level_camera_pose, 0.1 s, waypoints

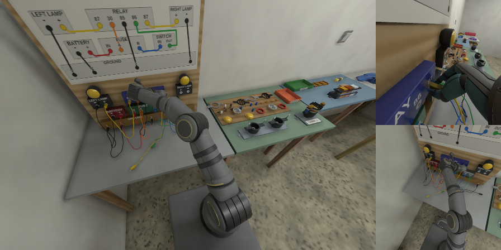R -159 451 629, -17 77 62, 96 0 28, 4, tips 9 29 103, 13 52 107, 6 38 53. Base. Head -15 48. Camera 668, 0 74 67, 100 0 0
R460613407483577562596500528004t500500500i500500500m500500500 B500500500 E500500

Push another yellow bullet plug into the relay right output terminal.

R461611405482577562596500528017t502488500i500510498m500498503 E504499
